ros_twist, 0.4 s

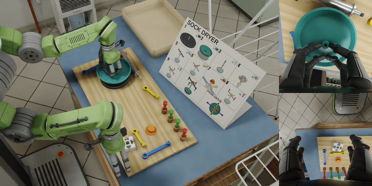R 328 -365 147, 0 0 -100, 0 100 0, 126, tips 18 -74 147, 18 74 147, -18 74 147, -18 -74 147. L 502 46 83, 0 -2 -100, 25 -97 2, 16, tips 18 15 146, 18 -17 146, -18 -7 142, -18 7 143. Base. Camera 190 -810 1108, 29 53 -80, 88 -47 0

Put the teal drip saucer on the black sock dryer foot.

right_twist: {linear: {x: 0.000, y: 0.000, z: 0.000}, angular: {x: 0.00, y: 0.00, z: 0.00}}
right_gripper: {position: 0.126}
right_thumb: {thumb_x: 0.000, thumb_y: 0.000, thumb_z: 0.000}
right_index: {index_x: 0.000, index_y: 0.000, index_z: 0.000}
right_middle: {middle_x: 0.000, middle_y: 0.000, middle_z: 0.000}
right_ring: {ring_x: 0.000, ring_y: 0.000, ring_z: 0.000}
left_twist: {linear: {x: -0.002, y: -0.001, z: -0.017}, angular: {x: 0.03, y: 0.01, z: 0.00}}
left_gripper: {position: 0.001}
left_thumb: {thumb_x: 0.000, thumb_y: 0.000, thumb_z: 0.000}
left_index: {index_x: 0.000, index_y: 0.000, index_z: 0.000}
left_middle: {middle_x: 0.000, middle_y: 0.000, middle_z: 0.000}
left_ring: {ring_x: 0.000, ring_y: 0.000, ring_z: 0.000}
cmd_vel: {linear: {x: 0.000, y: 0.000}, angular: {z: 0.000}}
